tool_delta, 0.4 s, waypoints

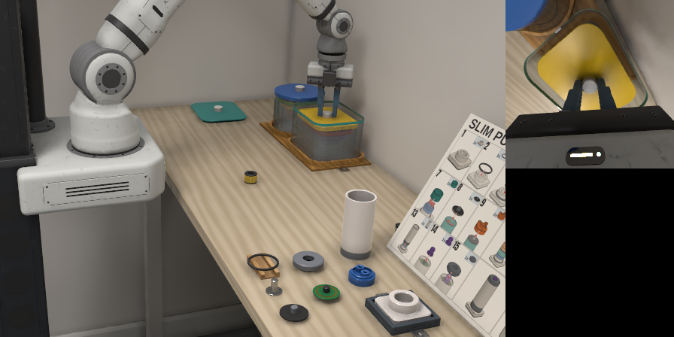R 209 556 1725, 0 100 0, 98 0 -18, 24. Base. Camera 671, 1 38 92, 100 -4 0

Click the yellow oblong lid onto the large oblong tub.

R500500500500500500515 B500500500
